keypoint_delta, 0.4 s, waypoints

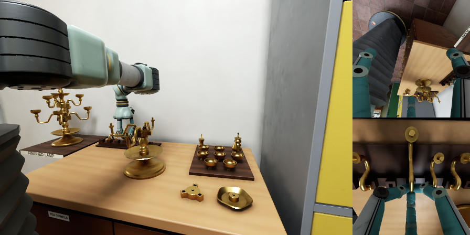R -267 237 819, 1 100 -5, 70 -4 -71, 3, tips 0 -10 145, 9 6 145, -7 4 145. L -635 46 475, 31 95 0, -46 15 87, 142, tips 0 82 147, 71 -41 147, -71 -41 147. Base. Camera 1198, 0 18 98, 100 2 0

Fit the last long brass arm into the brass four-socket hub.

R547392436500501516493500486t500519488i476484480m523487482 L500500500 B500500500
